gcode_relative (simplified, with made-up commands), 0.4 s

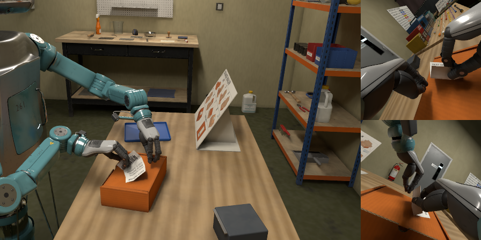R 457 -42 101, 63 10 -77, 76 -29 59, 0, tips 32 52 120, 23 52 124, 5 44 120. L 542 -12 108, 12 -17 -98, -56 80 -21, 0, tips 12 -43 121, 22 -49 125, 4 -51 126. Base. Camera 637 -997 657, 0 93 -38, 100 2 4

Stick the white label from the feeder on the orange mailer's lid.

T1 G91 G1 X0.3 Y-0.8 Z4.0 A-0.3 B0.4 C0.5 S0.0
T2 G91 G1 X1.8 Y6.7 Z3.0 A-0.4 B-0.3 C0.0 S0.0
